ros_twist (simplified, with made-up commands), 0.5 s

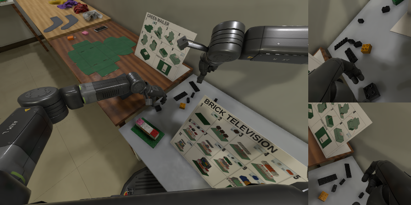R 461 -222 282, 0 0 -100, 92 -38 0, 28, tips 16 17 107, 16 77 108, 6 43 74, -10 40 66, -21 39 60. L 489 -55 62, 0 1 -100, -36 93 1, 40, tips 15 -21 124, 24 -75 125, 6 -76 125, -10 -41 65, -21 -39 59. Base. Camera 87 -8 633, 58 -4 -81, -7 -100 0

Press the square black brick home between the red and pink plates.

right_twist: {linear: {x: -0.001, y: 0.000, z: 0.001}, angular: {x: 0.00, y: 0.00, z: 0.00}}
right_gripper: {position: 0.027}
right_thumb: {thumb_x: 0.000, thumb_y: 0.000, thumb_z: 0.000}
right_index: {index_x: 0.000, index_y: 0.000, index_z: 0.000}
right_middle: {middle_x: 0.000, middle_y: 0.000, middle_z: 0.000}
right_ring: {ring_x: 0.000, ring_y: 0.000, ring_z: 0.000}
right_little: {little_x: 0.000, little_y: 0.000, little_z: 0.000}
left_twist: {linear: {x: 0.001, y: -0.008, z: -0.014}, angular: {x: -0.01, y: 0.01, z: -0.04}}
left_gripper: {position: 0.044}
left_thumb: {thumb_x: 0.000, thumb_y: 0.000, thumb_z: 0.000}
left_index: {index_x: 0.000, index_y: 0.000, index_z: 0.000}
left_middle: {middle_x: 0.000, middle_y: 0.000, middle_z: 0.000}
left_ring: {ring_x: 0.000, ring_y: 0.000, ring_z: 0.000}
left_little: {little_x: 0.000, little_y: 0.000, little_z: 0.000}
cmd_vel: {linear: {x: 0.000, y: 0.000}, angular: {z: 0.000}}
